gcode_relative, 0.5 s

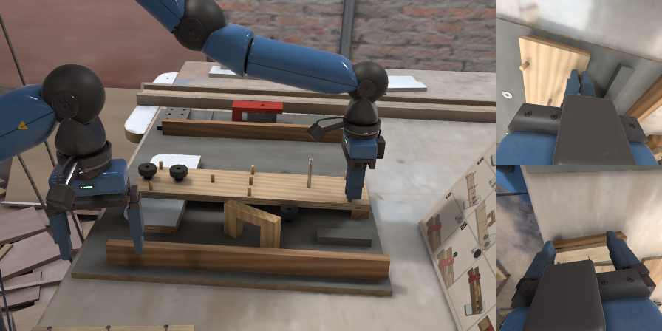R 321 -160 948, 6 1 -100, 95 31 6, 90. L 658 227 869, 0 0 -100, 22 -98 0, 7. Base. Camera 654 -749 1411, -19 87 -46, 98 22 2

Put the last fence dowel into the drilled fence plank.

T1 G91 G1 X35.0 Y54.6 Z-8.8 A0.9 B1.3 C-27.8 S76.3
T2 G91 G1 X-0.7 Y0.0 Z-5.6 A0.0 B0.0 C0.0 S19.6
